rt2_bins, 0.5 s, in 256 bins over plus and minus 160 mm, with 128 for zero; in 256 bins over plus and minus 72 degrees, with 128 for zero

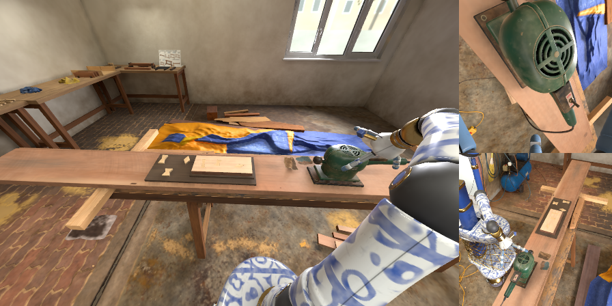R 505 -365 268, 53 -4 -84, 44 -84 32, 142, tips 0 -109 128, 96 55 129, -95 55 129. Base. Head 1 39. Camera 25 153 660, 77 2 -63, 2 -100 0

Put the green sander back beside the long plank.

0 113 129 152 128 128 128 0 128 128 128 128 128 128 128 128 128 128 128 128 128 128
